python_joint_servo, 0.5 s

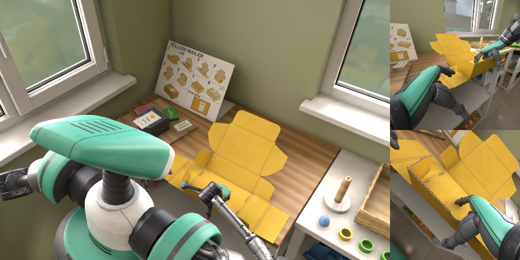R joints 48 38 -74 121 21 -77 61, 406 -25 819, -4 -1 -100, 96 28 -4, 96, tips 16 -8 123, 24 106 124, 6 110 125, -10 40 67, -21 39 60. L joints -37 51 12 120 118 -33 -41, 345 214 836, 7 -70 -71, -91 25 -33, 96, tips 15 12 123, 24 -106 124, 7 -107 126, -10 -40 66, -21 -39 60. Torso joints 265. Base. Camera -213 -441 1886, 57 47 -67, 63 -78 -1
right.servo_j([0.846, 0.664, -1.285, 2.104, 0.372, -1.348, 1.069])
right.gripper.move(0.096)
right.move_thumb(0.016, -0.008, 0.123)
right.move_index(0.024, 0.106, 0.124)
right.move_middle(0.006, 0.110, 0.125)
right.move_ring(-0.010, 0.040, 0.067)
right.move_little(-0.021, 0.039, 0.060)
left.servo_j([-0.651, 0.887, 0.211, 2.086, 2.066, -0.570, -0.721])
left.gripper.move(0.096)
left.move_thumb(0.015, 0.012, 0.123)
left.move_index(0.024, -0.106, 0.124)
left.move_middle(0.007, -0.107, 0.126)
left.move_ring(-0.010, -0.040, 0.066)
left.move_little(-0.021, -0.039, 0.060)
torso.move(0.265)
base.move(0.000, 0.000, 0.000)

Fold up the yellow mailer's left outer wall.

right.servo_j([0.891, 0.606, -1.257, 2.007, 0.543, -1.408, 0.992])
right.gripper.move(0.082)
right.move_thumb(0.015, -0.004, 0.125)
right.move_index(0.024, 0.101, 0.126)
right.move_middle(0.007, 0.089, 0.126)
right.move_ring(-0.010, 0.040, 0.066)
left.servo_j([-0.792, 0.399, 0.171, 2.114, 1.954, -0.442, -1.215])
left.move_middle(0.007, -0.106, 0.125)
